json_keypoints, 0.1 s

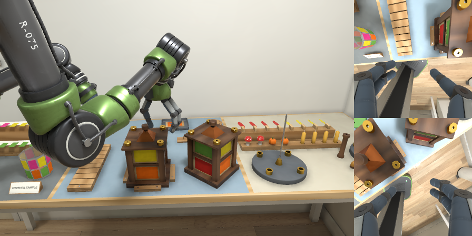R 461 -139 279, 2 -9 -100, 20 -98 9, 69, tips 0 -44 146, 12 43 146, -12 42 146. L 335 88 260, -4 8 -100, 47 -88 -9, 70, tips 0 44 145, 12 -43 146, -12 -43 146. Base. Camera -33 -633 624, 69 60 -42, 64 -77 -4
{"right": {"points": [458.4, -128.5, 398.8, 452.4, -95.7, 275.2, 470.1, -182.6, 283.3], "thumb": [0.0, -43.5, 145.6], "index": [11.5, 42.8, 146.5], "middle": [-11.5, 42.4, 146.3]}, "left": {"points": [339.8, 78.1, 379.9, 356.1, 48.1, 256.4, 314.3, 127.1, 264.3], "thumb": [0.0, 44.0, 145.1], "index": [11.5, -43.0, 146.2], "middle": [-11.5, -42.8, 146.4]}, "base": [0.0, 0.0, 0.000]}

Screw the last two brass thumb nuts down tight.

{"right": {"points": [429.3, -158.9, 416.3, 428.5, -125.4, 292.7, 432.3, -214.3, 300.9], "thumb": [0.0, -44.3, 145.4], "index": [11.5, 43.3, 146.4], "middle": [-11.5, 42.6, 146.0]}, "left": {"points": [339.7, 77.8, 380.0, 356.2, 47.6, 256.4, 314.0, 127.2, 264.4], "thumb": [0.0, 43.4, 145.0], "index": [11.5, -43.4, 146.2], "middle": [-11.5, -43.1, 146.4]}, "base": [0.0, -0.1, 0.000]}
